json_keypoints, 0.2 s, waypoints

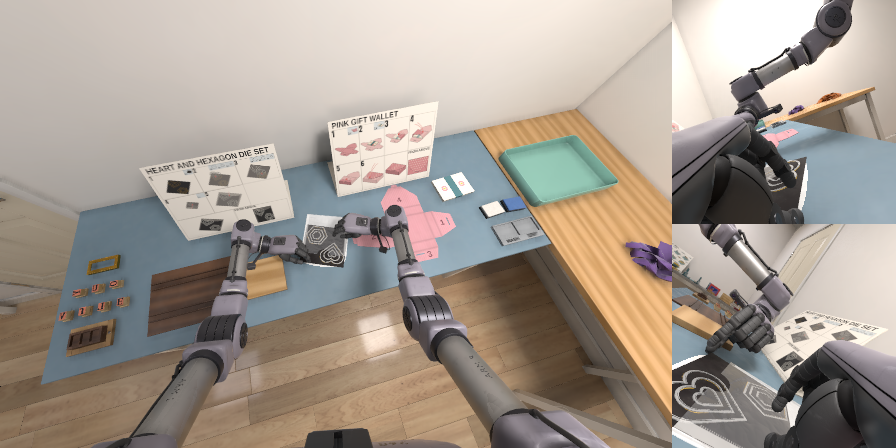R 534 -32 29, 7 56 -83, 20 81 56, 9, tips 15 29 124, 22 64 126, 5 44 75, -11 40 66, -27 38 60. L 442 103 23, -27 -54 -80, -15 84 -52, 9, tips 15 -29 124, 22 -64 125, 5 -44 74, -11 -40 67, -27 -38 60. Base. Head -3 66. Camera 220 -3 831, 41 -2 -91, -5 -100 0
{"right": {"points": [526.0, -98.3, 128.0, 531.1, -43.5, 20.3, 537.0, -19.8, 36.7], "thumb": [14.5, 29.2, 124.0], "index": [21.9, 63.6, 125.5], "middle": [5.0, 43.7, 74.6], "ring": [-11.3, 40.4, 65.9], "little": [-27.0, 37.5, 59.8]}, "left": {"points": [473.9, 167.8, 118.3, 439.3, 115.4, 14.9, 443.7, 90.7, 30.2], "thumb": [14.8, -29.3, 123.8], "index": [21.9, -63.8, 125.4], "middle": [5.0, -43.7, 74.2], "ring": [-11.3, -39.9, 66.5], "little": [-27.0, -37.6, 59.6]}, "base": [0.0, 0.0, 0.000], "head": [-0.052, 1.150]}

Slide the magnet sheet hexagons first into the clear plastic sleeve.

{"right": {"points": [523.8, -98.0, 123.6, 527.4, -47.8, 12.8, 535.6, -15.1, 35.3], "thumb": [13.1, 18.0, 125.3], "index": [21.8, 63.7, 125.6], "middle": [5.0, 43.0, 75.2], "ring": [-11.3, 40.4, 65.8], "little": [-27.0, 37.7, 58.8]}, "left": {"points": [463.9, 168.4, 123.2, 428.9, 118.3, 18.4, 434.1, 88.8, 36.7], "thumb": [10.6, -23.4, 124.7], "index": [21.9, -63.4, 125.6], "middle": [5.0, -43.7, 74.7], "ring": [-11.3, -40.4, 66.4], "little": [-27.1, -37.6, 60.0]}, "base": [0.0, -0.2, 0.000], "head": [-0.054, 1.150]}
